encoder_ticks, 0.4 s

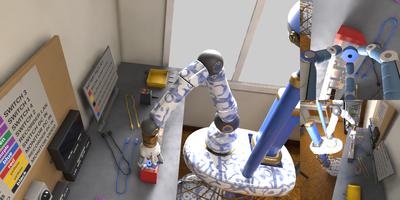R joints 0 19 35 120 -15 46 55, 385 191 154, 0 -1 -100, 98 -18 0, 36, tips 0 -26 146, 22 13 146, -22 13 146. Torso joints 557. Base. Camera 304 771 1075, 11 -73 -67, -99 -16 2
2043,2259,2442,3411,1877,2573,2672,36,0,-26,146,22,13,146,-22,13,146,557,0,0,2048

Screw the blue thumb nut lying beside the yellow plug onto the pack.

2162,2296,2588,3412,1795,2590,2148,36,0,-26,147,23,13,146,-22,13,146,556,0,0,2048
